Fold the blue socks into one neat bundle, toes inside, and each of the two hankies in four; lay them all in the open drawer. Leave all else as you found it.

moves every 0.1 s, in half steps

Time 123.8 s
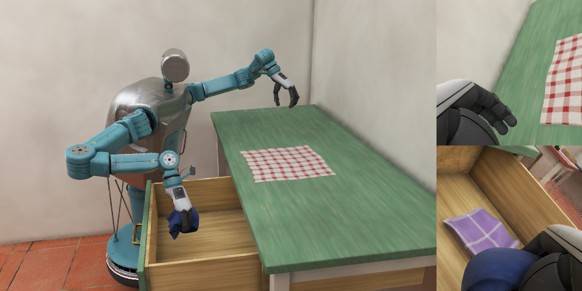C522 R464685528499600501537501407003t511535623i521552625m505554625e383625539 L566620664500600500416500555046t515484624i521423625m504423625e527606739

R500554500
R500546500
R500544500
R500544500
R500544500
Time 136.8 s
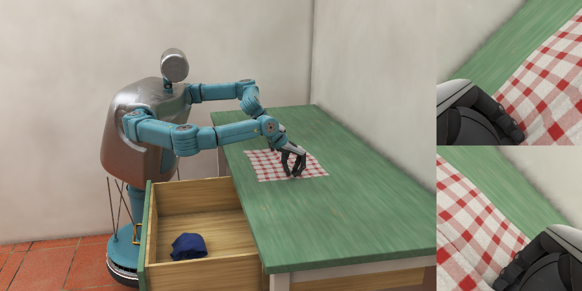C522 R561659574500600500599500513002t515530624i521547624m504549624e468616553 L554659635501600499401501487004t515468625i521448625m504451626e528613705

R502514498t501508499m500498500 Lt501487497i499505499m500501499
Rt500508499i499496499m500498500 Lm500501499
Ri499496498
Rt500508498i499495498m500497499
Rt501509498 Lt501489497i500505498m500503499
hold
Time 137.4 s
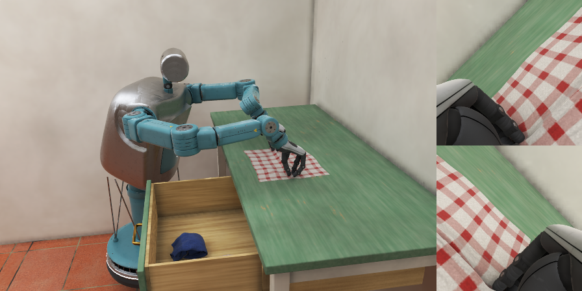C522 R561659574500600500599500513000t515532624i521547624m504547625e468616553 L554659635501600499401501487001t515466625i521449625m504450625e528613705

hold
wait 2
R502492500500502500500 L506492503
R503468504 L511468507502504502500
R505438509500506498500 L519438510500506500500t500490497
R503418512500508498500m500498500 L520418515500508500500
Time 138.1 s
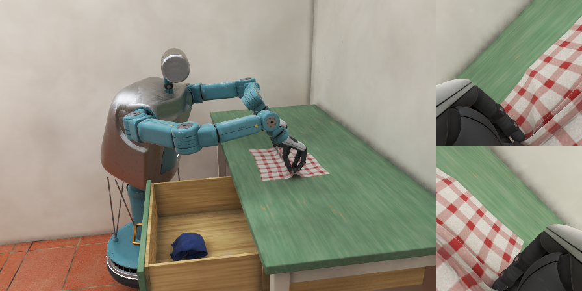C522 R562655575499600500599501512000t515533624i521546624m504546624e469613554 L556655636500600500401500489000t516463625i521449625m504451625e528609706

R502414518500514500500 L530416516500514500500
R501420522500520502500e509448523 L544420519500520500500e497458528
R498420530500528500500e509444525 L556422523500528500500
R494420534500534500500e509446529 L563422526500534500500
R494426536500536500500e508450533 L569426526500536500500
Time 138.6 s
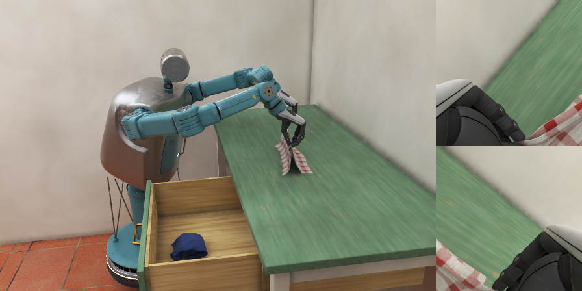C522 R561631582500600500599500490000t515533624i521546624m504545625e471599560 L568631641499600500401499510000t515463624i521449625m504451625e527599713

R496434534500534500500 L567432526500534498500
R495446528500528500500 L556446521500528498500
R495460522500522500500 L541462515500522498500
R499480512 L521480507
L508494503500504500500
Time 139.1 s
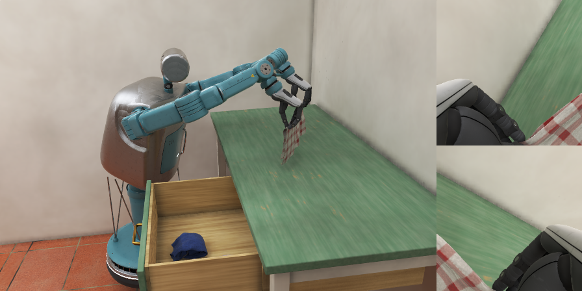C522 R560618589500600500595500467000t515533624i521546624m504545625e473591568 L581618646500600500405500532000t515463624i521449625m504451625e526596714

hold
L500502500
R500500500
hold
hold
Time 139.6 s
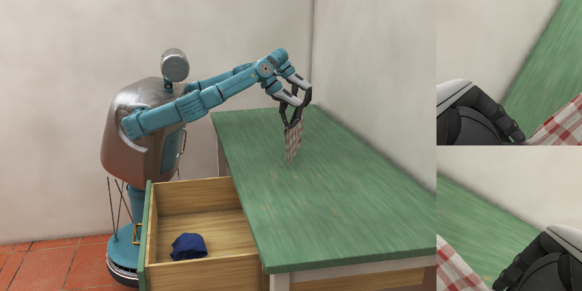C522 R560618589500600500595500468000t515533624i521546624m504545625e473591568 L581618646500600500405500533000t515463624i521449625m504451625e526596714

L500502500
hold
hold
hold
hold
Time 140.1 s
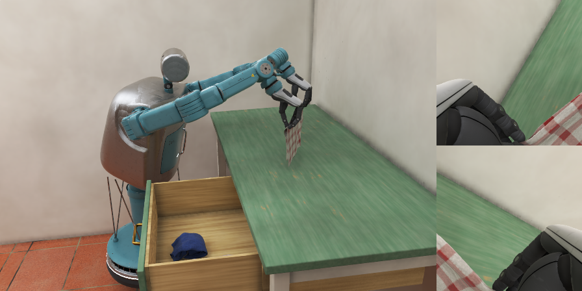C522 R560618589500600500595500468000t515533624i521546624m504545625e473591568 L581618646500600500405500533000t515463624i521449625m504451625e526596714

hold
hold
hold
hold
hold
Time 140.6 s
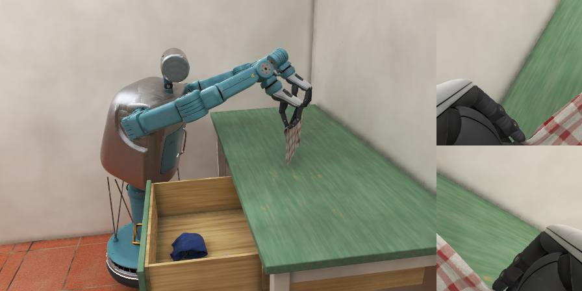C522 R560618589500600500595500468000t515533624i521546624m504545625e473591568 L581618646500600500405500533000t515463624i521449625m504451625e526596714

hold
hold
R483514504 L483514506
R464530512 L464530512
R448546516 L447544518
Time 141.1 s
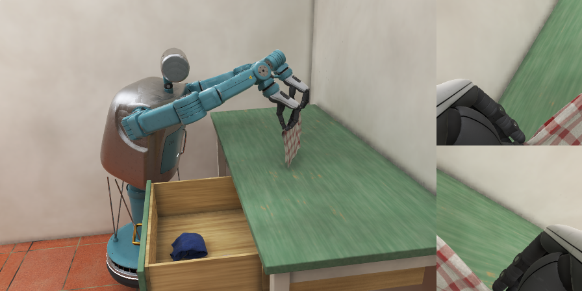C522 R557621590500600500595500468000t515533624i521546624m504545625e471592564 L577621647500600500405500533000t515463624i521449625m504451625e527598718

R439554521e469512456 L439552521
R435558522e469510460 L435558524
R433556522 L433558524
R433558522500500502500 L433560524e498520546
R433558522 L433558522
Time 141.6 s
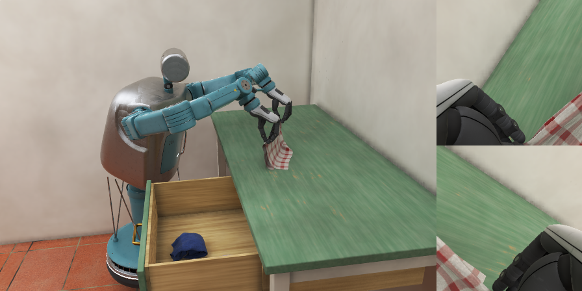C522 R540636596501600500595499468000t515533624i521546624m504545625e463596553 L560636653500600500405501532000t516463624i521449625m504451625e528605732

R431556524 L433556524
R433558524 L433558524
R433560522 L433558522
R433558522 L435556522
R439552521e491514489 L439552521
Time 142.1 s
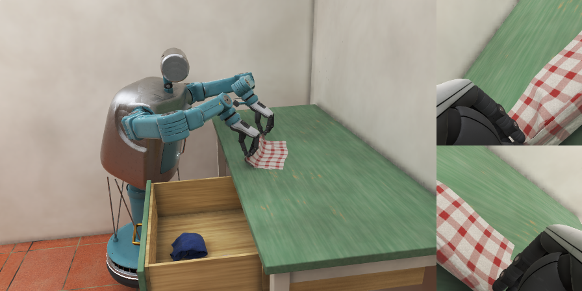C522 R522651602500600500595499468000t515533624i521546624m504545625e458602548 L542651659500600500405500532000t516463624i521449625m504451625e527612740

R447546518e495510493 L447546518
R464532512 L464532512
R479518508 L479518508500500500500
R490508503t500502499i501503501m500507501 L489510505t500498499i500497500m500494500
R494502501t500492500i501518503m500520502 L494504501t500511500i500484501m500485500
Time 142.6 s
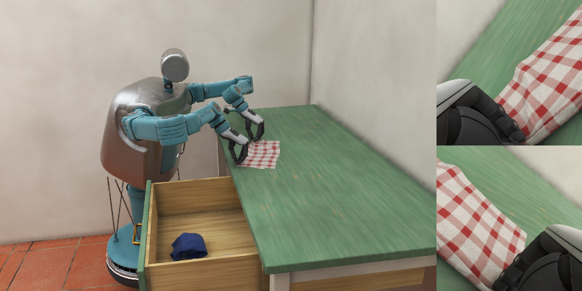C522 R513658605500600500595500468000t515533624i521547624m504546625e458604547 L533658663500600500405500532000t516463624i521448625m504450625e527615742

R496500502t500484500i500529501m500532502 L496500502t500520500i500477500m500474501
R496500503i500527500m500523500 L496500502t500520500i500479500m500481500
R494500503t500490500i500518498m500515498 L496500502i500487500m500486500e500492502
R494500501i500508499 L494500501i500494500
R496496500 L494496501
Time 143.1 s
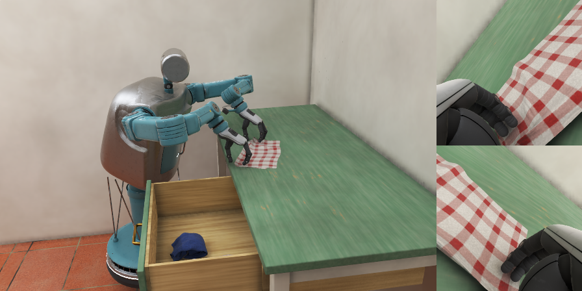C522 R512659605500600500595500468043t515518624i521576626m504576625e457604546 L532659663500600500405500532043t515482624i521424626m504425625e527614742

R496490502 L496492502
R496476502 L496476502500502500500
R498462502500496500500 L498460502500504500500
R502458500500486500500 L502456500500514500500
R506460497500476500500 L506462499500524500500
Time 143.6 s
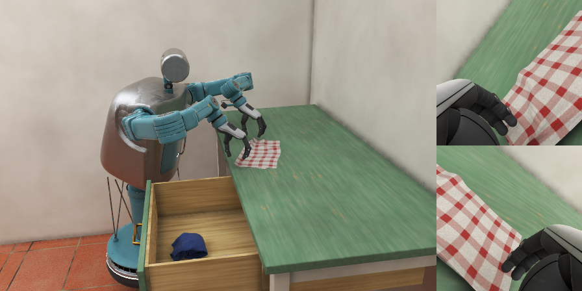C522 R511651606500600500596500472046t515516624i521577626m504578625e455601546 L531652663500600500407500537046t515484624i521423626m504423625e526611743

R509466495500468500500 L508466497500532500500
R511472495500464500500e470496482 L510470497500536500500
R513476493500462500500 L512476497500538500500
R513478493500462500500 L514478498500538500500
R513478493500462500500 L512478497500538500500e489496521
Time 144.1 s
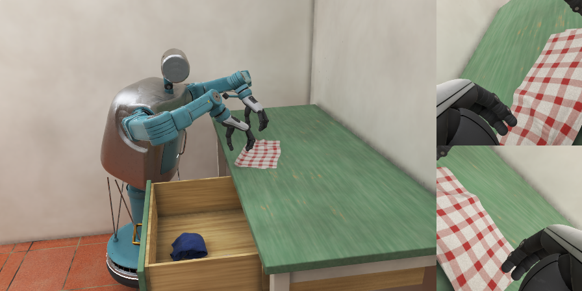C522 R514644604500600500600500504046t515516624i521577626m504578625e449601542 L534644662500600500424500565046t515484624i521423626m504423625e524611750

R513480495500462500500 L512480497500538500500
R513480495500462500500 L512480497500538500500
R513482493500464500500 L512484497500536500500
R511484495500470498500 L510486499500530500500
R506488497500478498500 L508488499500522500500
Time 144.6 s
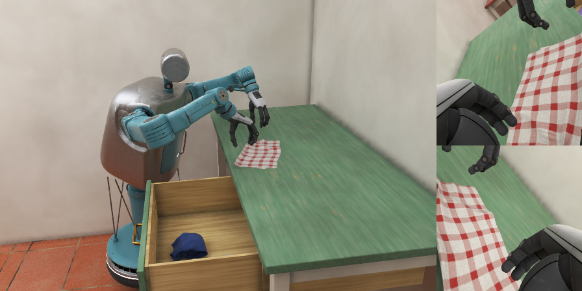C522 R517639603500600500593500536046t515516624i521577626m504578625e446602540 L537639662500600500449500586046t515484624i521423626m504423625e523611753

R504494498500488500500
L500498500
R500500500
hold
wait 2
R498500500
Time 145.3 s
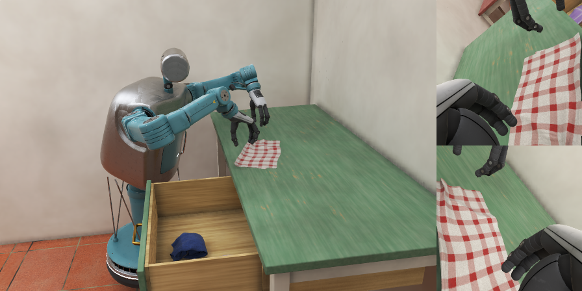C522 R518638603500600500591500541046t515516624i521577626m504578625e446603540 L538638662500600500453500588046t515484624i521423626m504423625e523611753

hold
R498502500
hold
hold
hold
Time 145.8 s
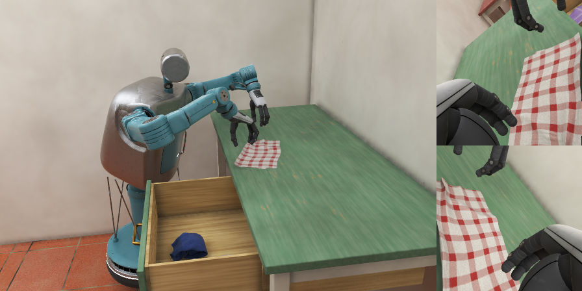C522 R517638603500600500591500541046t515516624i521577626m504578625e446603540 L538638662500600500453500588046t515484624i521423626m504423625e523611753

R509502505500492500500 L497502494500506500500
R521504513500484500500 L492504485500512500500
R532506520500474500500 L487508478500518500500
R539508525500468500500 L483508474500522500500
R543508527500464500500 L481508472500526500500
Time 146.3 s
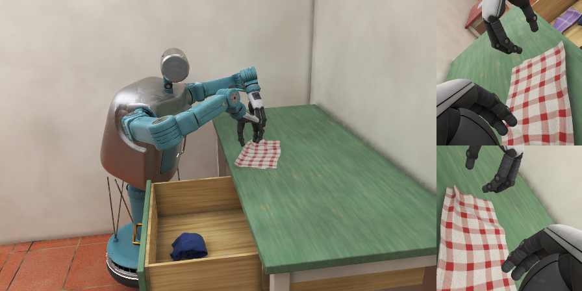C522 R524640607500600500581500559046t515516624i521577626m504578625e452605543 L535640657500600500466500594046t515484624i521423626m504423625e524612749

R545510530500462500500e549508530 L482510470500526500500
R545510530500462500500 L480510469500526500500
R545510530500464500500 L480512469500526500500
R543512531500464500500 L480512465500528500500
R540516535500462500500 L480516463500528500500e510504465
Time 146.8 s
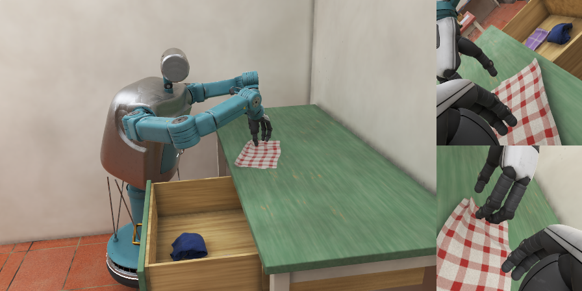C522 R536642615499600500556501583046t515516624i521577626m504578625e466608553 L529642648500600500490500600046t515484624i521423626m504423625e527614742

R536520539500462500500 L483520460500528500500
R531524542500462498500 L483524458500530500500
R525532547500464498500 L484532452500532500500
R516538548500468498500 L488538452500530500500
R510540537500478500500 L491540461500522500500
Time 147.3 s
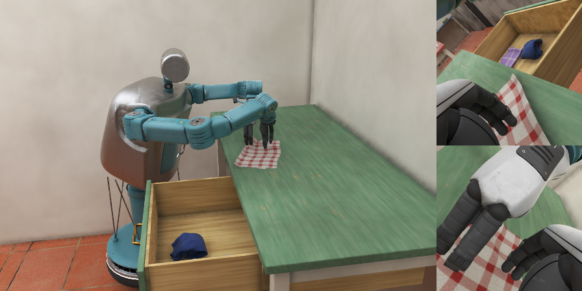C522 R543651627500600500527500596046t515516624i521577626m504578625e479614566 L525651636500600501518499598046t515484624i521423626m504423625e529619729

R507540525500486500500e515514524 L493540473498514500500
R503540512500492500500 L495540487498508500500
R502538504 L500538498
R500526500 L500524500
hold
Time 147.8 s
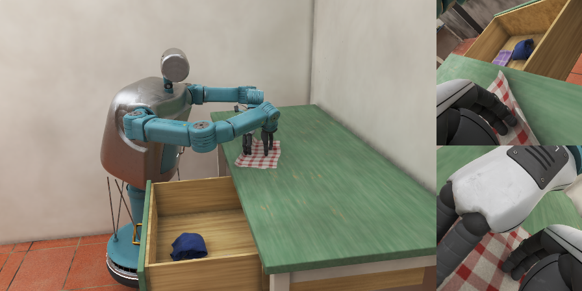C522 R543659629499600500523500597046t515516624i521577626m504578625e481619569 L524659634500600500523500597046t515484624i521423626m504423625e529624726

R500500500 L500500500
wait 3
Ri500500499
L502498500
hold
Ri500501500
hold
hold
R500502500 L500502500
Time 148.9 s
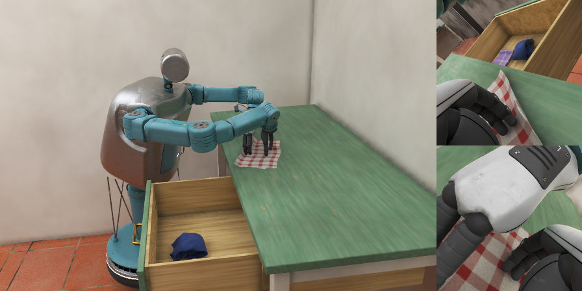C522 R543659629500600500523500597046t515516624i521577625m504578625e481619569 L525659634500600500522500597046t515484624i521423626m504423625e529624726

R500506500 L500506500
R500510500498500500500 L500510500502500500500
R500512500 L500512500
R500514500m501500501 L500514500m500499500
hold
Rt500505500i500496501m500496501 Lt500495500i500505500m500504500
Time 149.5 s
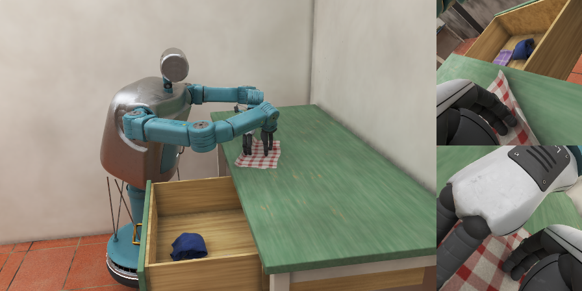C522 R543659630500600500523500597046t515516624i521577625m504577625e481619570 L525659634500600500522500597046t515484624i521423625m504424625e529625726

L500512502
Ri500496500m500496500 Lm500505500
R500514496t500504500i500494500m500495500 Lt500496500i500505500m500505500
Rt500504500m500495500 Lt500496500i500505500m500504500
R500512496i500495500m500496500 Li500505500m500504500
